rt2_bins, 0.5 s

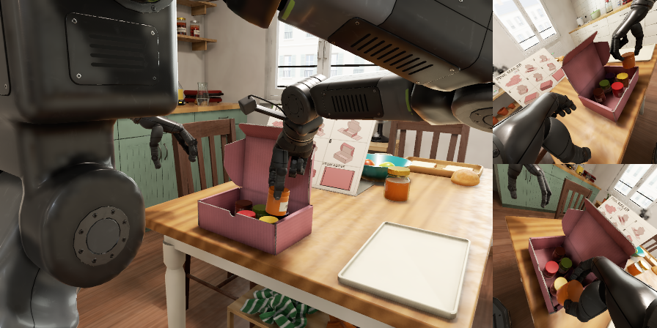R 391 -71 136, -8 11 -99, 81 59 -1, 36, tips 15 21 124, 24 71 125, 6 74 125, -10 42 56, -21 41 51. L 390 242 153, 0 -25 -97, -84 52 -14, 76, tips 15 -1 124, 21 -92 125, 4 -92 125, -13 -93 122, -28 -94 107. Base. Camera -218 -454 353, 78 59 -22, 61 -79 1

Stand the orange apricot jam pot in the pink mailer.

0 135 218 124 129 128 156 199 128 128 128 128 128 128 128 128 128 128 128 128 128 128 128 128 129 128 128 128 128 54 128 128 128 128 128 128 128 128 128 128 128 128 128 128 128 128 128 128
